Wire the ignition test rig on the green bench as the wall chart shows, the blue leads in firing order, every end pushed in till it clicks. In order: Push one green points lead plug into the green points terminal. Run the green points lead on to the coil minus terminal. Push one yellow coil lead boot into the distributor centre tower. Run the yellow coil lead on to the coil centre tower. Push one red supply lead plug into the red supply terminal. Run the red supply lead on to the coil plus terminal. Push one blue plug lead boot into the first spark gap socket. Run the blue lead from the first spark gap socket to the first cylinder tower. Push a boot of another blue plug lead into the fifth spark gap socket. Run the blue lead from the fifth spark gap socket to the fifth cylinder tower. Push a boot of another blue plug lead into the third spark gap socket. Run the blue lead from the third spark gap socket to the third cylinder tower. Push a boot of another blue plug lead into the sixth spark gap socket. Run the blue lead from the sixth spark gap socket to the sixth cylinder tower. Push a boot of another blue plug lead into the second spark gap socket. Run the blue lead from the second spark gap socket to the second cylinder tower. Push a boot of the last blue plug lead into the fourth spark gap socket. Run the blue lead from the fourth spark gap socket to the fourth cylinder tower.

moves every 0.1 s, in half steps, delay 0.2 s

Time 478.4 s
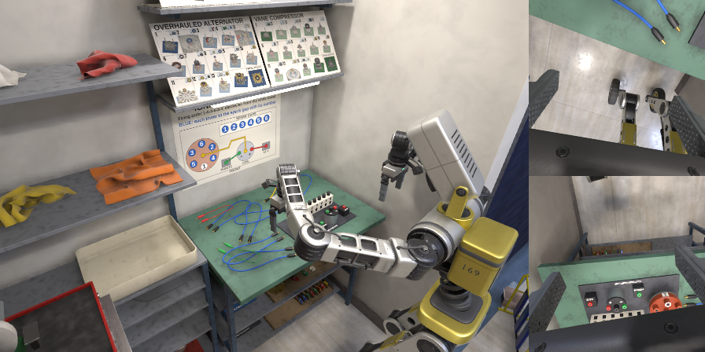C531 R615675508500600500428500431110e651653561 L517696491500600500572500569110e531656421

hold
B502500503
B507500512
B514500524
L497502500 B521501535
B527501546
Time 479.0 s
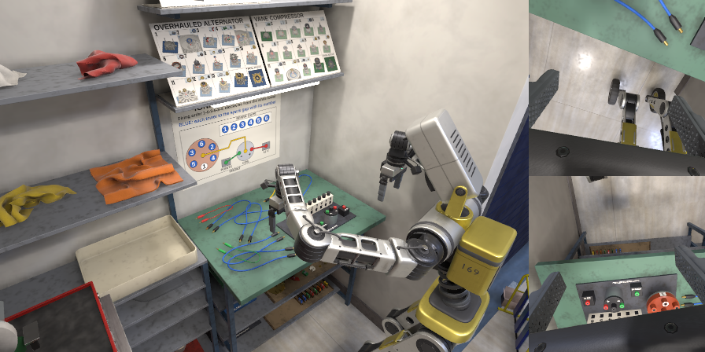C531 R613675509500600500430500429110e649653562 L515696489500600500570500571110e530656420

R497500499 B533502555
L499500498 B538502563
B541503570
B544503575
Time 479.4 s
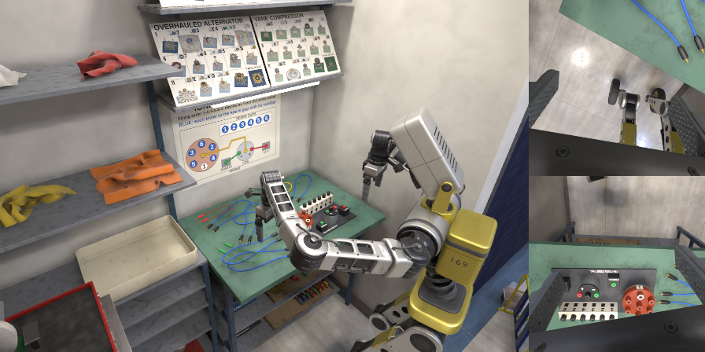C531 R598675510500600500439500421110e626653568 L503696478500600500561500579110e527656412

R499500498 L499500498 B545503577
B546503578
B546503578
B544503576
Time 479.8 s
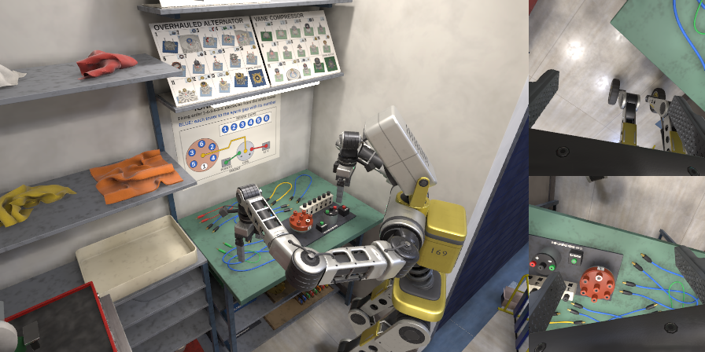C531 R568675508500600500460500408110e586653572 L484696454500600500540500592110e524656397

B541503571
B538503565
B534502557
B528501548
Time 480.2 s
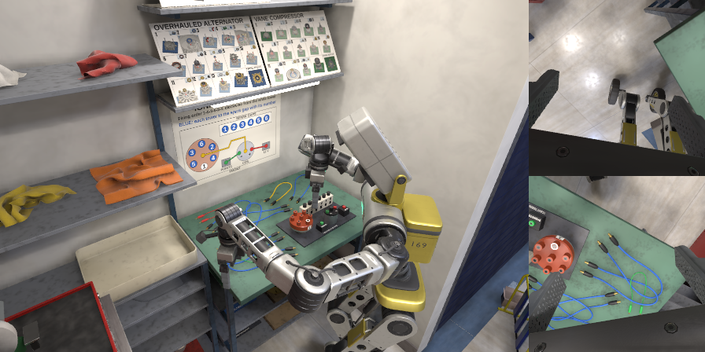C531 R542675500500600500481500402110e545653566 L473696428500600500519500598110e524656382

B522501537
B515500526
L502500502 B508500515
R502500502 L500500504
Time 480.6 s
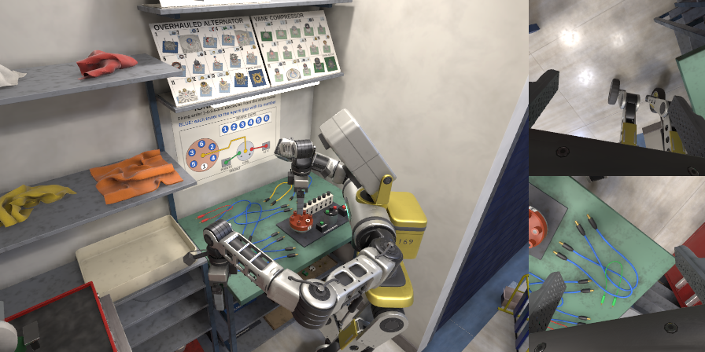C531 R528675492500600500495500400110e520653557 L469696412500600500505500600110e526656372

hold
hold
L500500500
R500500500
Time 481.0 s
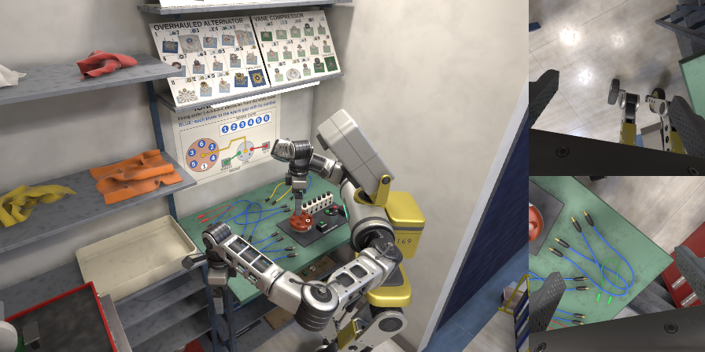C531 R527675492500600500496500400110e516653555 L469696410500600500504500600110e527656370

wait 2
E499500
E486502
E460505
E426508
E394512
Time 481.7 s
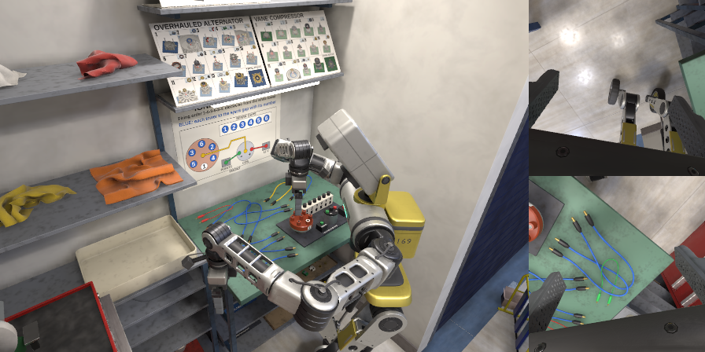C531 R527675492500600500496500400110e516653555 L468696410500600500504500600110e527656370

E371515
E359516
E361516
E376514
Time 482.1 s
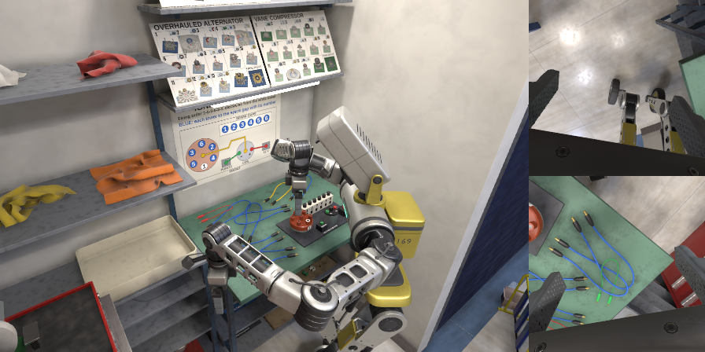C531 R527675492500600500496500400110e516653555 L468696410500600500504500600110e527656370

E403511
E439507
hold
hold
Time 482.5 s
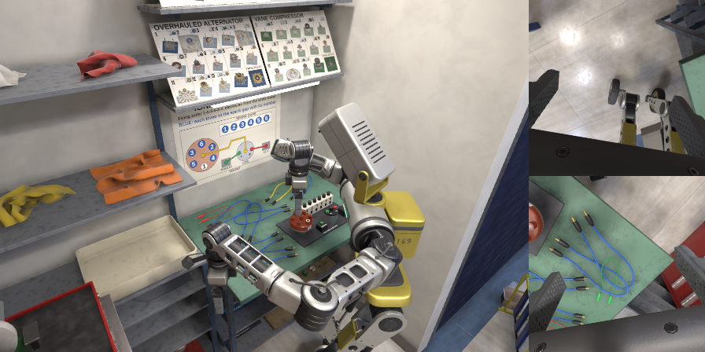C531 R527675492500600500496500400110e516653555 L468696410500600500504500600110e527656370

hold
hold
hold
hold
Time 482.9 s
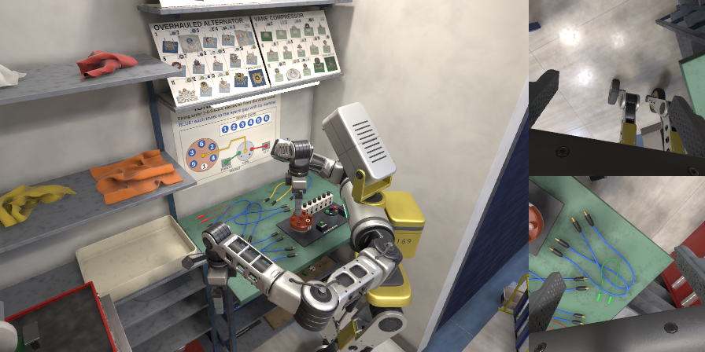C531 R527675492500600500496500400110e516653555 L468696410500600500504500600110e527656370

R490502507500510500500e508490516
R480506517500520500460e518482533
R464514528500534500460e528478550
R454520536500544500460e536474556
R446528540500552500460e542470558
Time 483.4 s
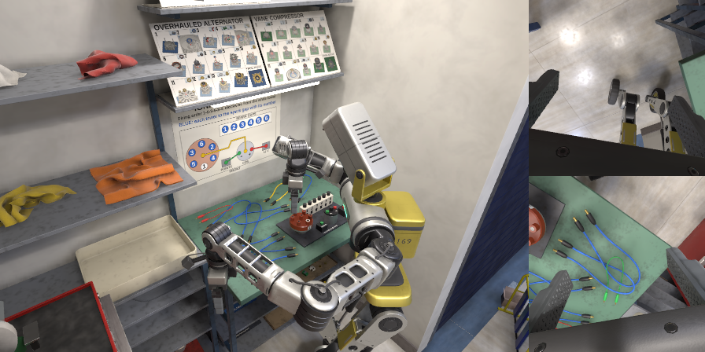C531 R524676494500600500486500401080e518651558 L468696410500600500504500600110e527656370

R444534538500556500471e542468548
R445538537500556500500e533480539
R448544534499556502500e519502529
R450550530499556502500
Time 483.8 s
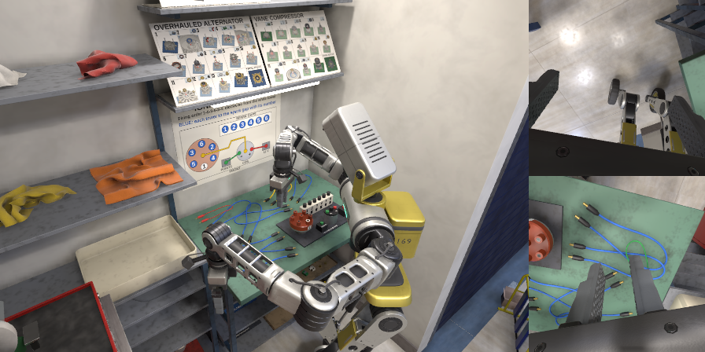C531 R512683502500600500449500414026e526645570 L468696410500600500504500600110e527656370

R454554526500558500500
R459558522500558500500
R461562519502556501500
R465564514502556501500
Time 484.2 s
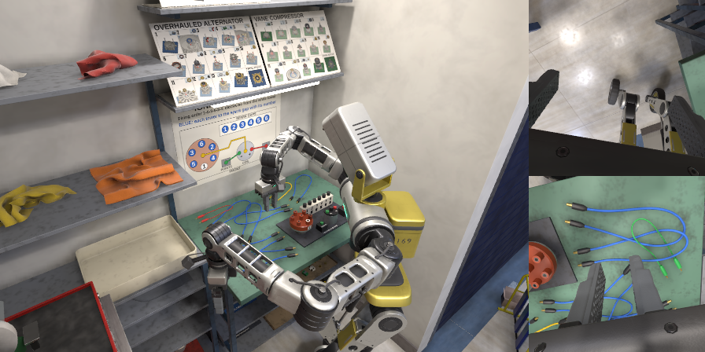C531 R502694508500600500418500443026e528648575 L468696410500600500504500600110e527656370

R467566511500556500500
R472572507500554500500
R478576503500554500500
R482578497499554502500
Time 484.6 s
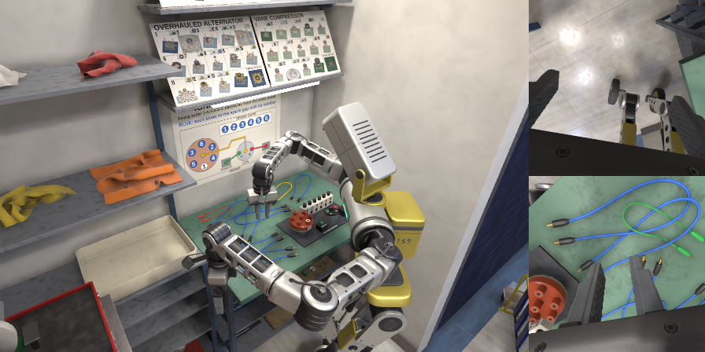C531 R494708511501600500402501482026e527654576 L468696410500600500504500600110e527656370

R485580494499554502500
R490580490500552500500
R495580486502548501500
R499570484502542501500
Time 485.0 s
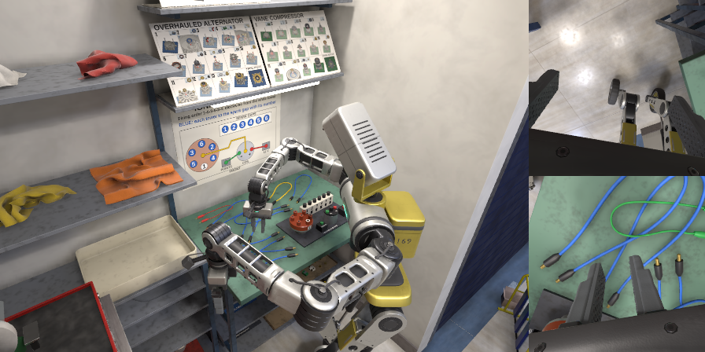C531 R491725511500600500402501522026e524661575 L468696410500600500504500600110e527656370

R503560485500536500500
R505546486499528502500
R504532488499518502500
R502516494500508500500
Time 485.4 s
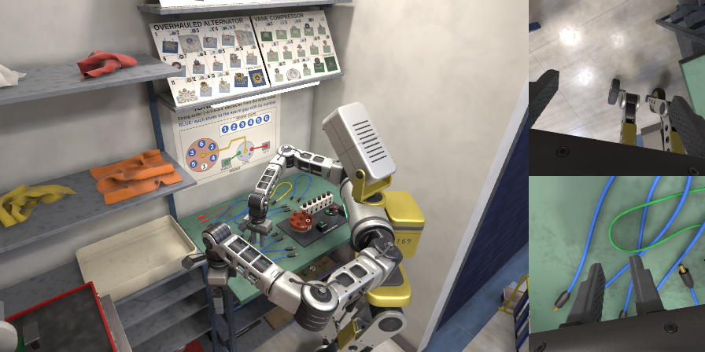C531 R491740508501600500413500550026e521668571 L468696410500600500504500600110e527656370

hold
hold
hold
R501526498504502498500
R501552496509506494500
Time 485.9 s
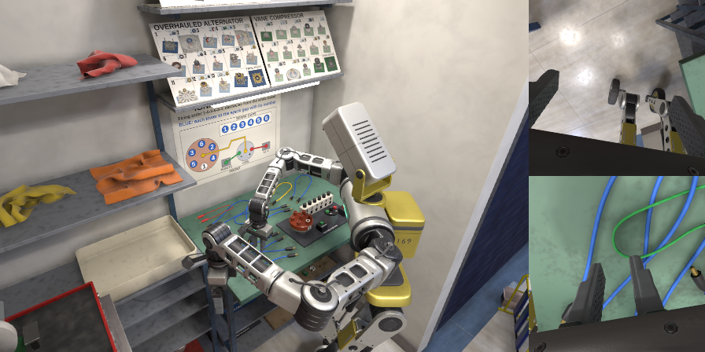C531 R491743506500600500416500555026e521671570 L468696410500600500504500600110e527656370

R502564494510506493500
R499558494509504494500
R501546496506504495500
R501532498505502496500
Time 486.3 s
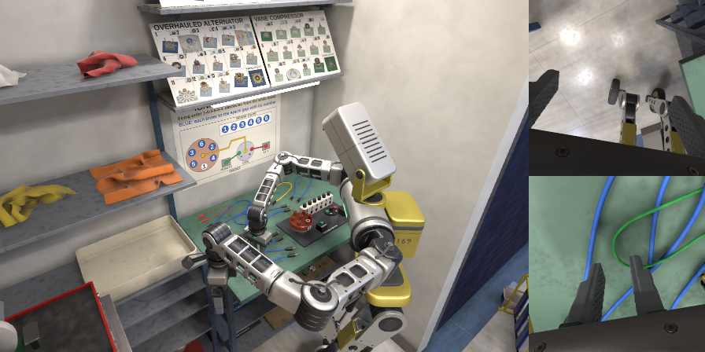C531 R491752506504600505418500557026e518675565 L468696410500600500504500600110e527656370

R501520498
R500510500
R500506500500502500500
hold
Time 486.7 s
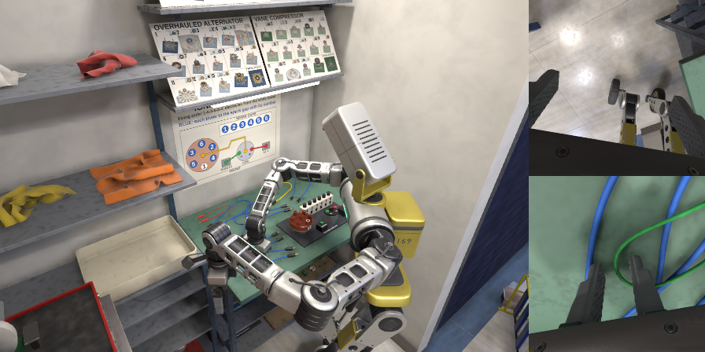C531 R491759505507599509419500559026e517679561 L468696410500600500504500600110e527656370

R500506500500500500474
hold
R498504499
hold
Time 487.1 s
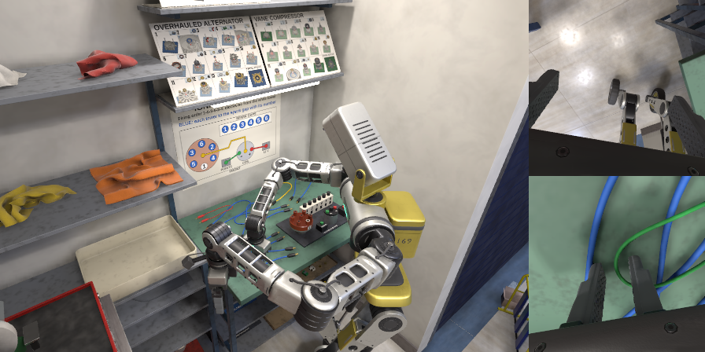C531 R491759505507599509419501559025e517679561 L469696410500600500504500600110e527656370

hold
hold
R518492493500500497500
R536484485496500495500
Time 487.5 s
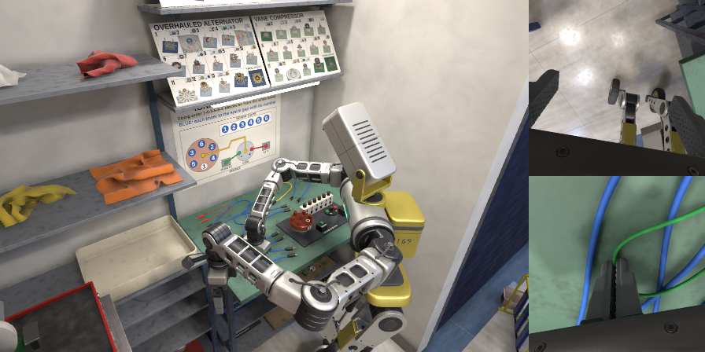C531 R491760505507599509419500559002e517680561 L468696410500600500504500600110e527656370

R555474473495502494500e501488506
R567468467492502491500e501486506
R575460463490502490500e501484506
R576450464489502492500
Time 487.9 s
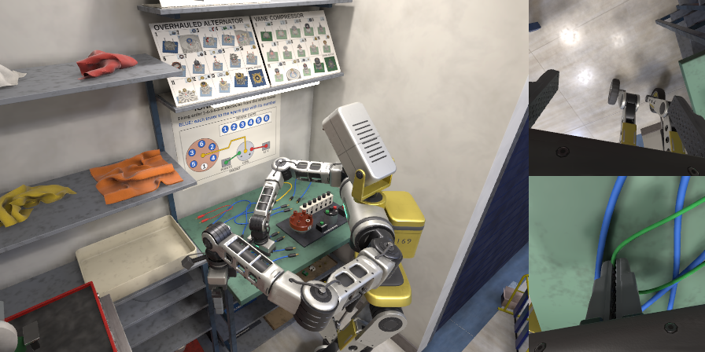C531 R498757502510599507420504559002e517678562 L468696410500600500504500600110e527656370

R556430472489502494500
R532414484491502498500
R504404498493502500500
R487402508493502502500
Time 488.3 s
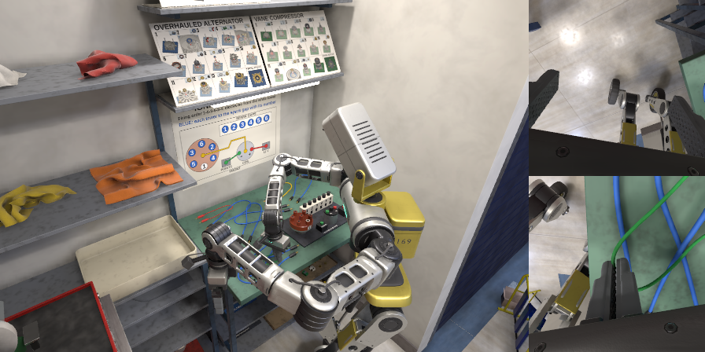C531 R512748495514599500421512560002e517674564 L468696410500600500504500600110e527656370

R476406512495502504500
R472414511498502506500
R472426511498500506500
R474440511498500506500
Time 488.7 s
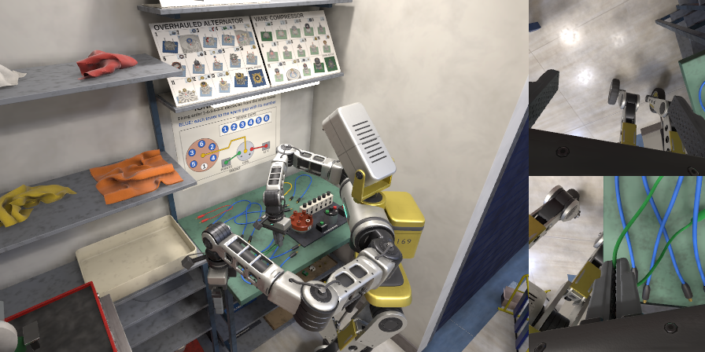C531 R511725495513599493421514560002e520665569 L468696410500600500504500600110e527656370

R478454509
R484468508500500503500
R492484504
hold
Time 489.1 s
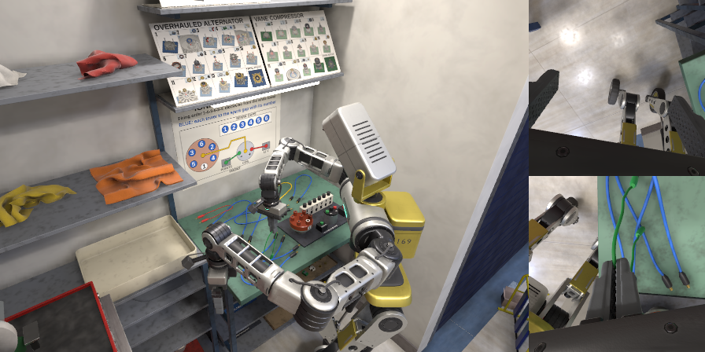C531 R506712497509599492421512561002e522659571 L468696410500600500504500600110e527656370

hold
R498500499
hold
hold
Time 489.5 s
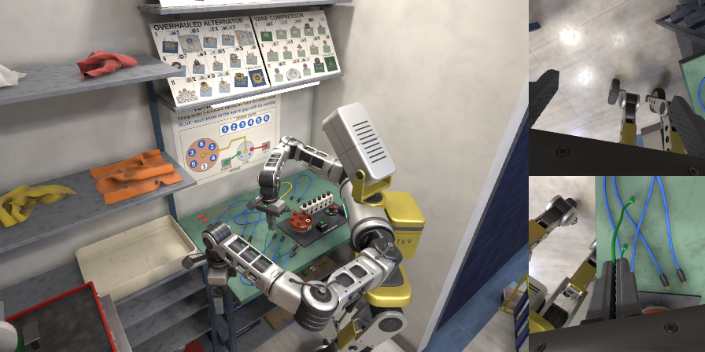C531 R505709498508599492421511561002e523658571 L468696410500600500504500600110e527656370

hold
hold
hold
hold
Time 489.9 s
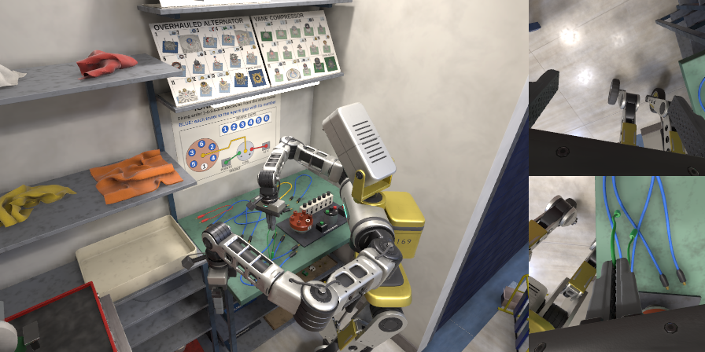C531 R505709498508599492421511561002e523658571 L468696410500600500504500600110e527656370

hold
hold
hold
hold
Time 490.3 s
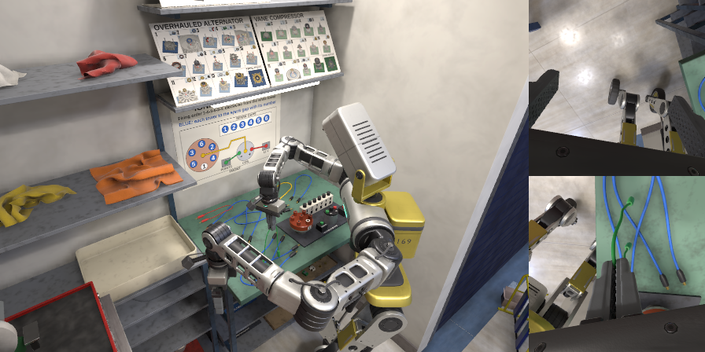C531 R505709498508599492421511561002e523658571 L468696410500600500504500600110e527656370

hold
hold
hold
hold
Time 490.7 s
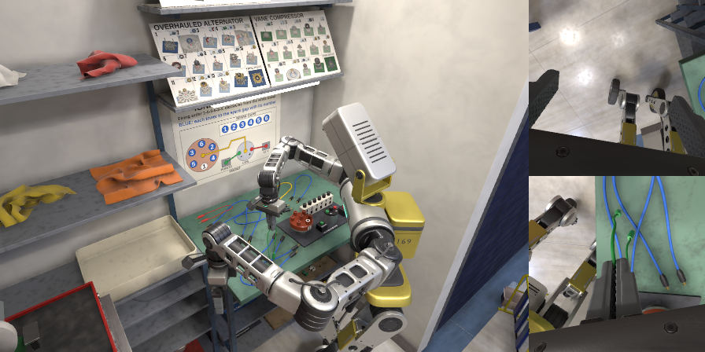C531 R505709498508599492421511561002e523658571 L468696410500600500504500600110e527656370

hold
hold
hold
hold
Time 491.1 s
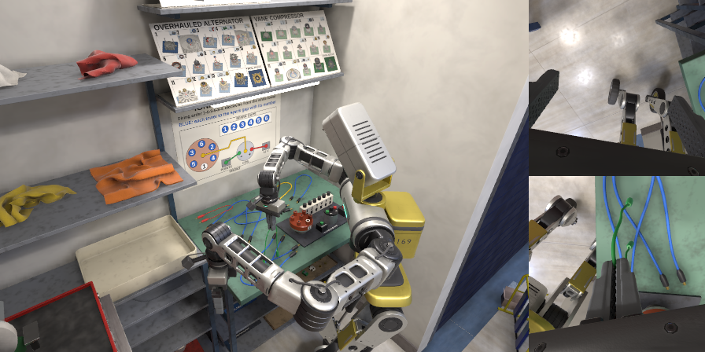C531 R505709498508599492421511561002e523658571 L468696410500600500504500600110e527656370

hold
hold
hold
hold
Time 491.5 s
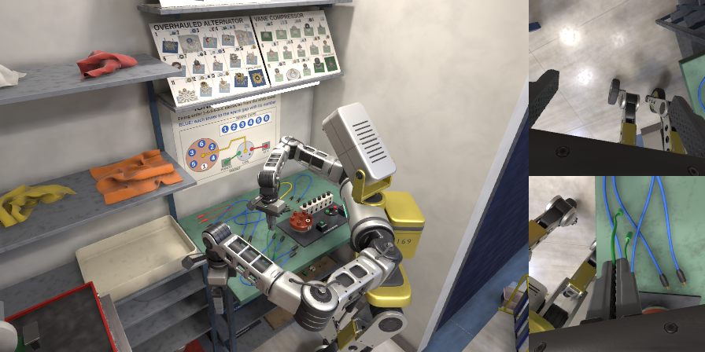C531 R505709498508599492421511561002e523658571 L468696410500600500504500600110e527656370

hold
hold
hold
hold
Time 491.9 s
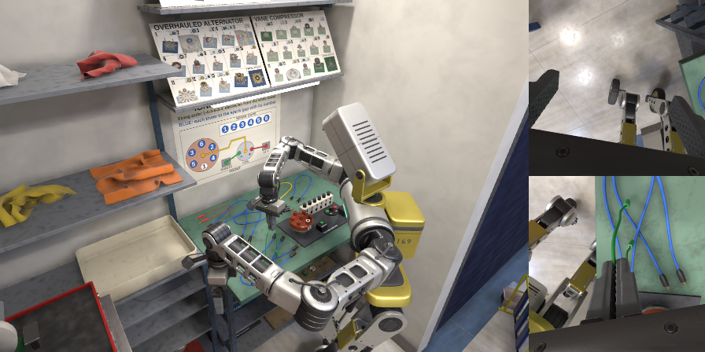C531 R505709498508599492421511561002e523658571 L468696410500600500504500600110e527656370

hold
hold
hold
hold
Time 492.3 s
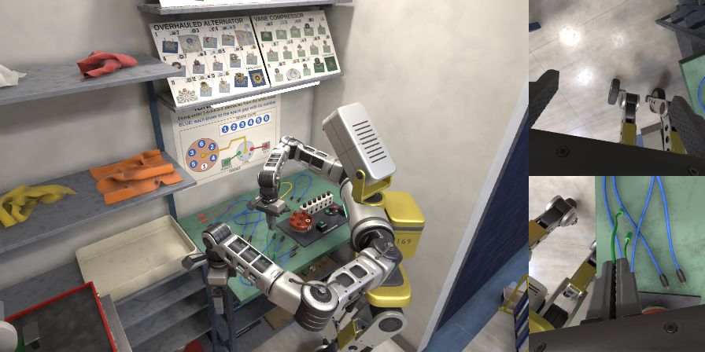C531 R505709498508599492421511561002e523658571 L468696410500600500504500600110e527656370

hold
hold
hold
hold
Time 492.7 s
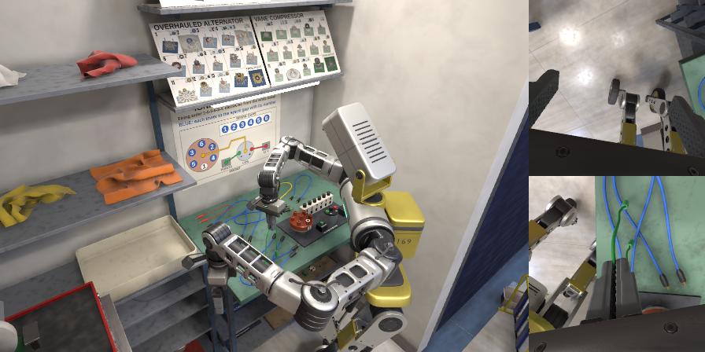C531 R505709498508599492421511561002e523658571 L468696410500600500504500600110e527656370

hold
hold
hold
hold
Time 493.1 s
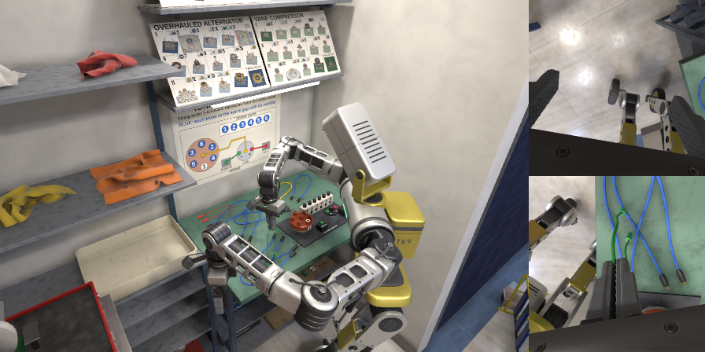C531 R505709498508599492421511561002e523658571 L468696410500600500504500600110e527656370

R478500506500498503500
R450500513502494507500
R423502517506490509500e492496487
R401504519507488510500e486494475
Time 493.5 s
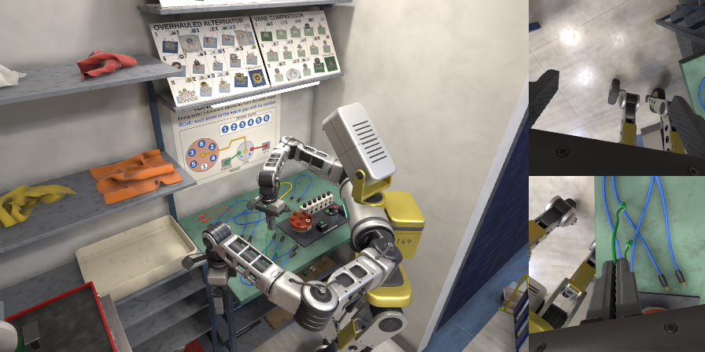C531 R503709499507599493421510560002e523658571 L468696410500600500504500600110e527656370

R388504517506484512500
R384506516508480513500
R385512517508476513500
R399520522508472513500
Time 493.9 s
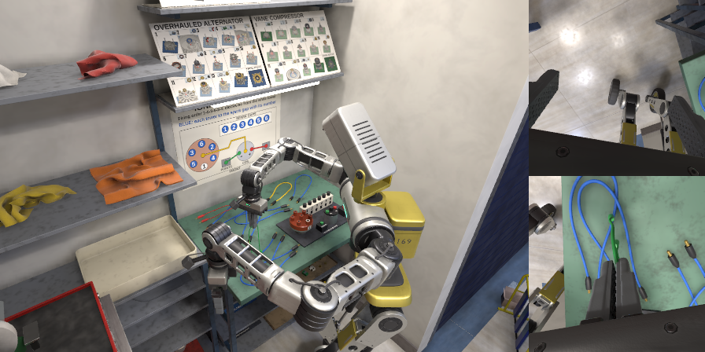C531 R483710502501600497415502553002e520658566 L468696410500600500504500600110e527656370

R448534544506468512500
R501546566506466509500
R544554575504466505500
R567554574502470501500
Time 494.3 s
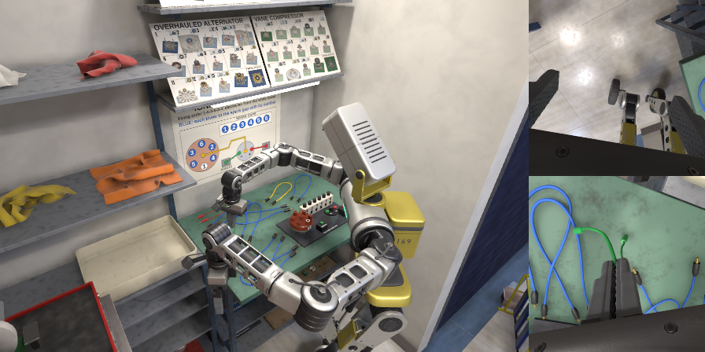C531 R464714508493600502406493534002e517660561 L468697410500600500504500600110e527656370

R575556570501470496500
R575558570500468493500
R573566566500468493500e560522564
R566570562500470493500e553518549
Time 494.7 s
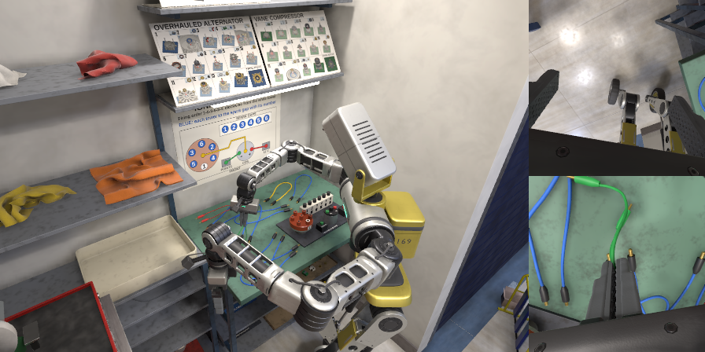C531 R476726524490600501401490511002e527666579 L468696410500600500504500600110e527656370

R550574547502474491500e538524533 Le500500500
R533576532500478493500e521530515
R521570518499484494500
R513564512501488496500
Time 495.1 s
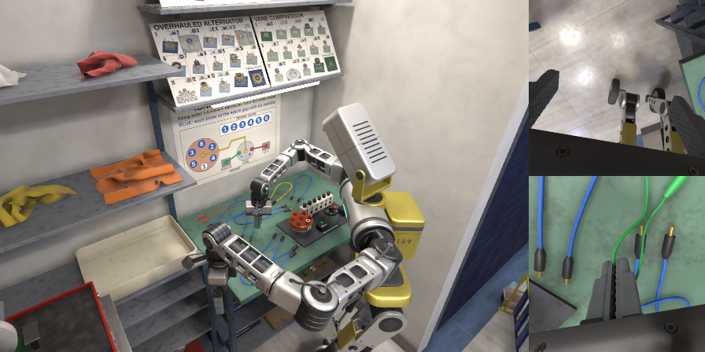C531 R490741537496600500401496488002e538671590 L469696410500600500504500600110e527656370

R505554506501490496500
R502542501500492497524
R500522500
R500508500
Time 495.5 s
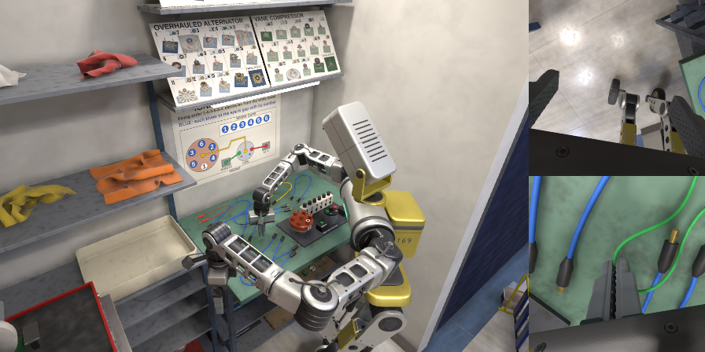C531 R493755540500600500402500478002e539676590 L468696410500600500504500600110e527656370

hold
hold
hold
R500476500
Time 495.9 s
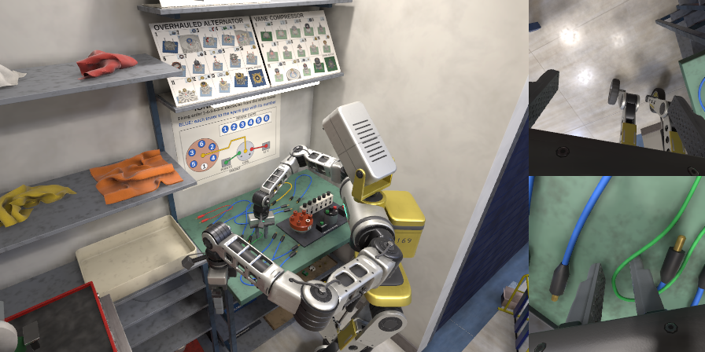C531 R493758540500600500403500476026e539677590 L468696410500600500504500600110e527656370

R500452500
R498436499497502500500
R497436498494504501503
R491454496483514503500
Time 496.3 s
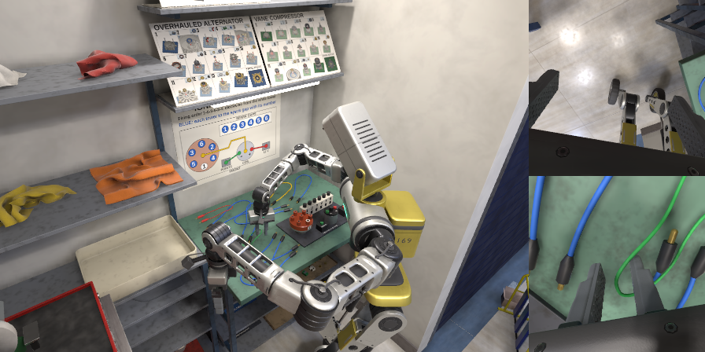C531 R493751540500600500403500477026e539676590 L468696410500600500504500600110e527656370

R484474488469524505500
R477486483460532507500
R475492484457534508500
R472494484455534507500
